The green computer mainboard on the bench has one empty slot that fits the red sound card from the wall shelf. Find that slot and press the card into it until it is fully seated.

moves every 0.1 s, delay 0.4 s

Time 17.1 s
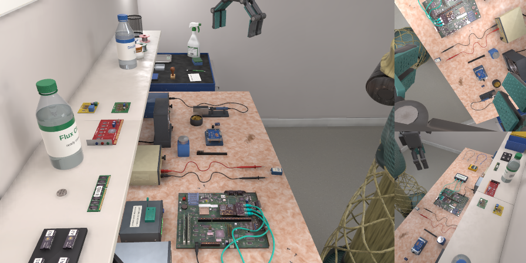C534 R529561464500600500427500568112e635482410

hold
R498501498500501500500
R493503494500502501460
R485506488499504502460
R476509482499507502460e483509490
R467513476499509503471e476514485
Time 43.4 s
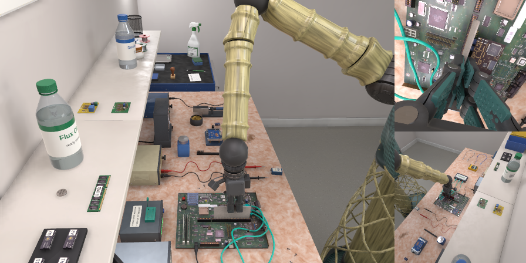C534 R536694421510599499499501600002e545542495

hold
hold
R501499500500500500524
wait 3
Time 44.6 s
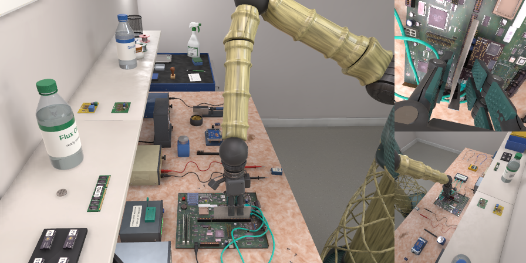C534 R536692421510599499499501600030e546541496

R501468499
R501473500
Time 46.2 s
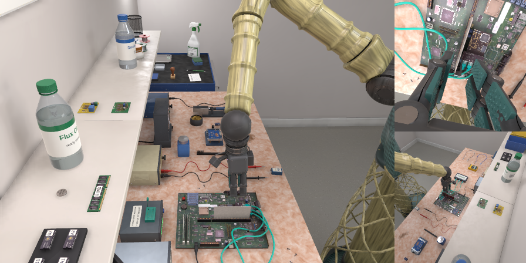C534 R536671421511599498499502600030e555532508

hold
hold
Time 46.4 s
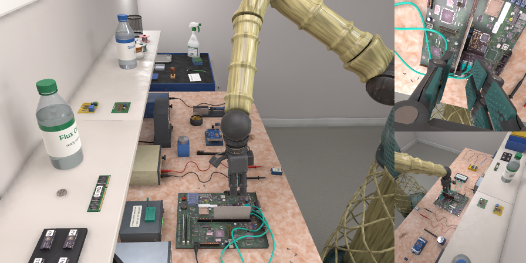C534 R536671421511599498499502600030e555532508

done
